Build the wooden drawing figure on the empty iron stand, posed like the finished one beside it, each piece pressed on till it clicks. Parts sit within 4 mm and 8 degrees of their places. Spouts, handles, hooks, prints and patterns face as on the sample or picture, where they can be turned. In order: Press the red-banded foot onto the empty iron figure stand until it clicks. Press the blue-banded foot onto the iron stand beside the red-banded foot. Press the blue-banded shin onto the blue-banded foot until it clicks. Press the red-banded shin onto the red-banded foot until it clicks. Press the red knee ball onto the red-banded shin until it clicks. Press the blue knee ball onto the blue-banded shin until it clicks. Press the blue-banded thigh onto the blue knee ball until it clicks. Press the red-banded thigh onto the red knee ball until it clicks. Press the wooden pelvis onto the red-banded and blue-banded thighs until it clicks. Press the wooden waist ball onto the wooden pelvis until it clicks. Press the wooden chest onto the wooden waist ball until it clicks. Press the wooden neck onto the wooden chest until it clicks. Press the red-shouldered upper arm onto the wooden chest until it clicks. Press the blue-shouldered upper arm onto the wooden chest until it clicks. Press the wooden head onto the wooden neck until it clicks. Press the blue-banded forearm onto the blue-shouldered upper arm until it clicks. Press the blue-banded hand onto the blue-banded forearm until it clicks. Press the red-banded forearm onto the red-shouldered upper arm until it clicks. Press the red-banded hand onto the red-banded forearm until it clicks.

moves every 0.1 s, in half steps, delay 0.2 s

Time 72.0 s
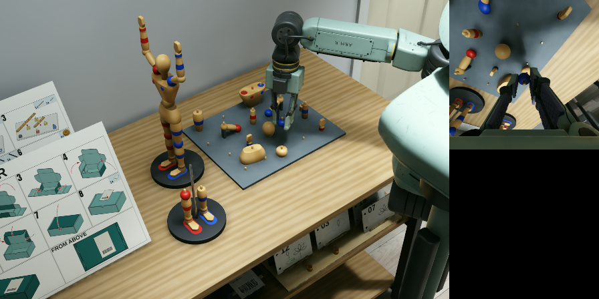C542 R522735542496599490592500461021e609683525

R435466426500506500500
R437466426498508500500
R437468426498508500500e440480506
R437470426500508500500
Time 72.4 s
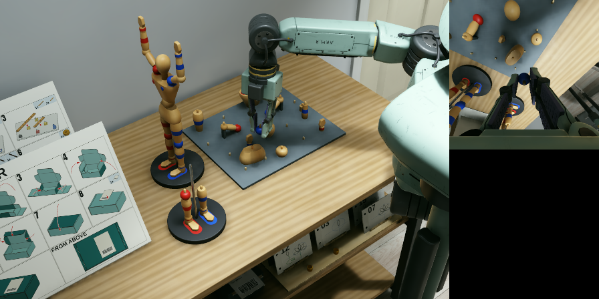C542 R507727526496599490590500456021e598677526

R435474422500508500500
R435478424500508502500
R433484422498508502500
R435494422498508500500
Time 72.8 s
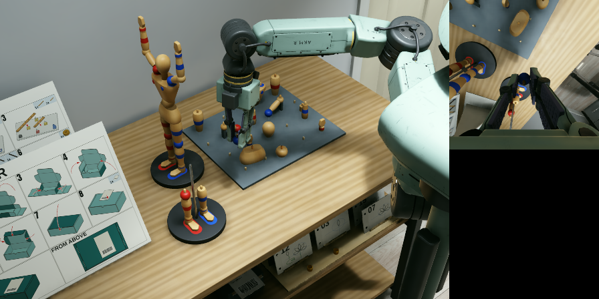C542 R493721509495599491587499451021e583671526

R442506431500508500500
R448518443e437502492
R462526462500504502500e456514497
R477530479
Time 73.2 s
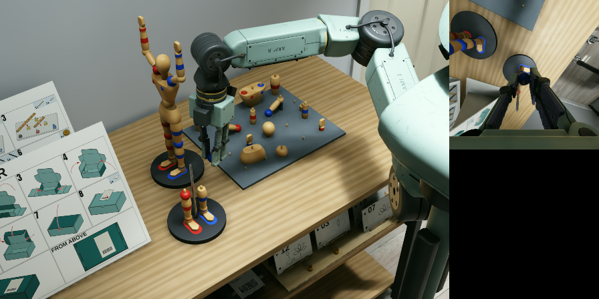C542 R480721493495599491584499446021e567668524

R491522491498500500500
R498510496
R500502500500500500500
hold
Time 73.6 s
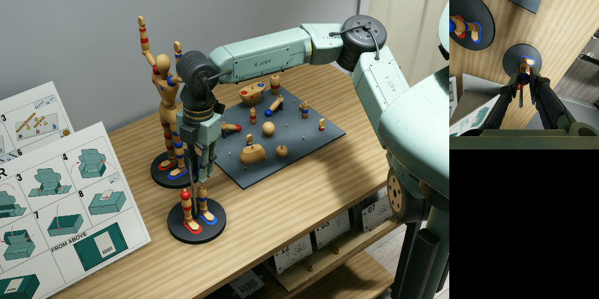C542 R475726489495599490583499445021e564671524

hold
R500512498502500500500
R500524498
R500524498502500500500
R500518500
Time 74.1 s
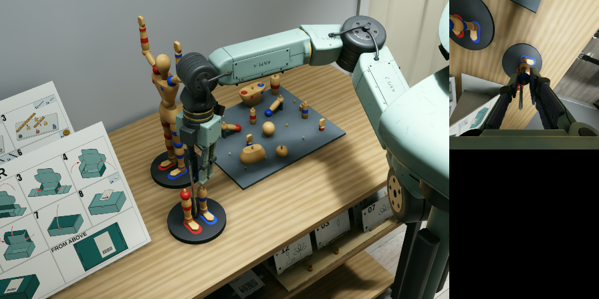C542 R475728488495599491583499445021e563671524

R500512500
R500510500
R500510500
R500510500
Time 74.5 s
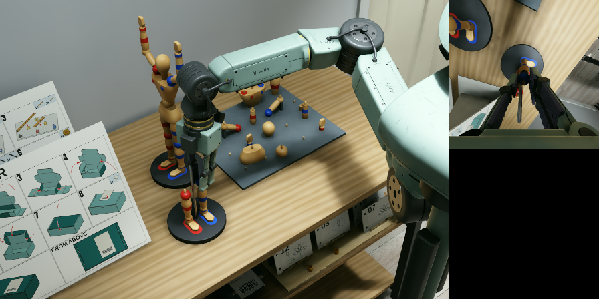C542 R475731488495600492583500445021e563672525

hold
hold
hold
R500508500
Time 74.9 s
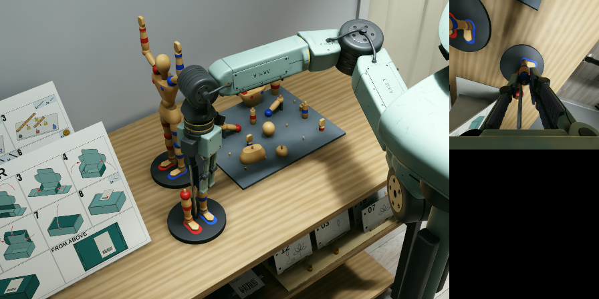C542 R475733488495600492583500445021e563673525

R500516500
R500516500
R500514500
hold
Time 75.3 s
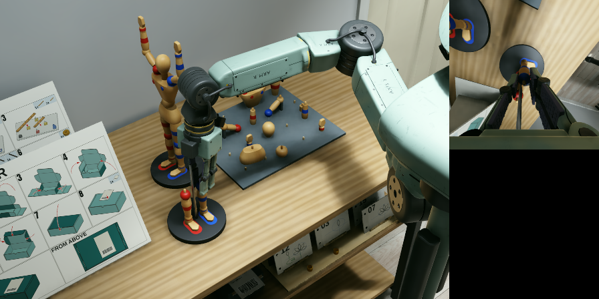C542 R475734488494600492583500444021e563673525

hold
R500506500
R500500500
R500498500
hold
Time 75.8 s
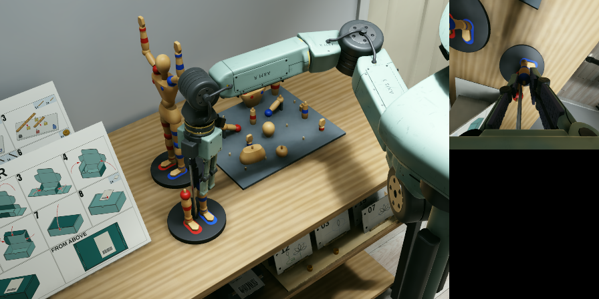C542 R475734488495600492583500444021e563673525

hold
R500498500500500500522
hold
hold
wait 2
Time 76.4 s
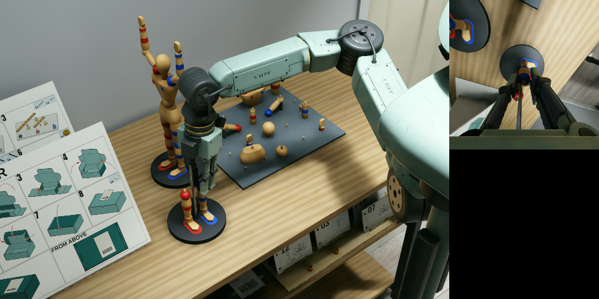C542 R475734488495600492583500444030e563673525

hold
R500490500
R500472500
R509460513502500500500
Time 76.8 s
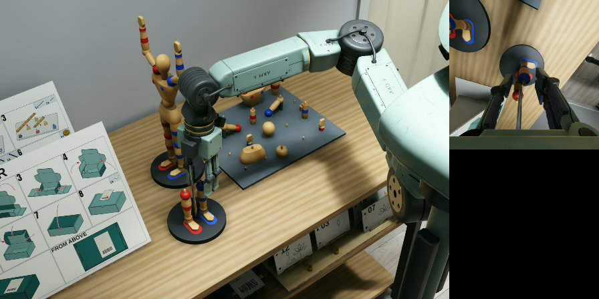C542 R475734488495600492583500444043e563673525

R522458535504502502500
R532470558506504502500
R541486580506504500500
R538500594504502500500e555512509
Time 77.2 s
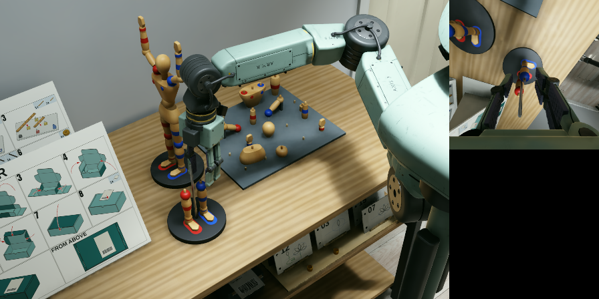C542 R478726493494600494583502444043e570669525

R531504604504502500500e547518509
R516504603504502498500
R502504604
R489504607502500496500
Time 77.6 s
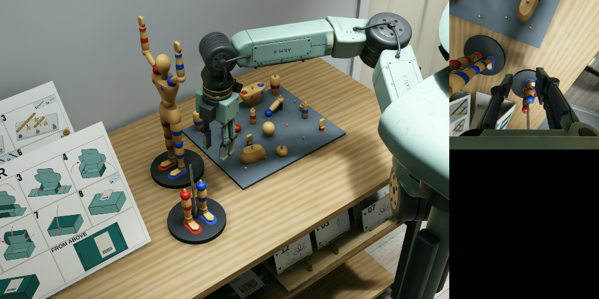C542 R486725514494600497581503442043e579671526

R474504604502500496500
R464506598502502496500
R460510599
R458516595504500498500
